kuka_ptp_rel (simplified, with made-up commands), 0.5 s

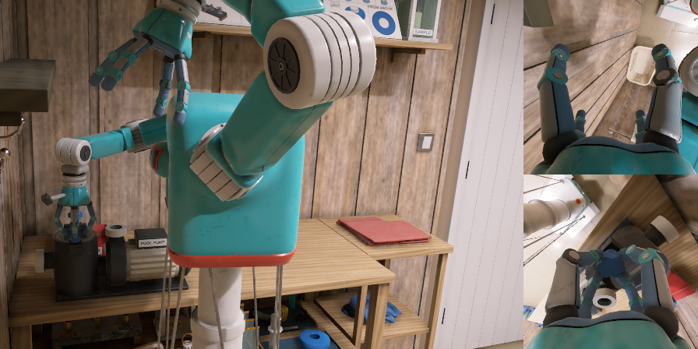R joints 41 62 -51 123 70 -92 148, 356 -280 213, -1 0 -100, 10 -100 0, 30, tips 0 -22 122, 23 0 122, 0 21 122, -21 0 122. L joints 46 124 26 131 -38 106 -62, 177 329 633, 40 14 -91, -43 -84 -32, 126, tips 0 73 123, 73 0 123, 0 -73 123, -73 0 123. Torso joints 657. Base. Camera 147 1075 709, -20 -95 -23, -98 19 6

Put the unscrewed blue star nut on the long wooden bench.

R: PTP_REL {A1 3.84, A2 1.69, A3 -4.85, A4 -0.46, A5 1.67, A6 3.26, A7 -39.09}
R: GRIP(14.9)
R: SET_thumb({thumb_x 0.0, thumb_y 3.1, thumb_z -2.1})
R: SET_index({index_x -4.7, index_y 0.0, index_z -3.7})
R: SET_middle({middle_x 0.0, middle_y -3.9, middle_z -3.5})
R: SET_ring({ring_x 3.9, ring_y 0.0, ring_z -3.4})
L: PTP_REL {A1 0.08, A2 -0.21, A3 -0.08, A4 0.20, A5 -0.08, A6 0.00, A7 0.16}
SET_torso({t1 0.9})
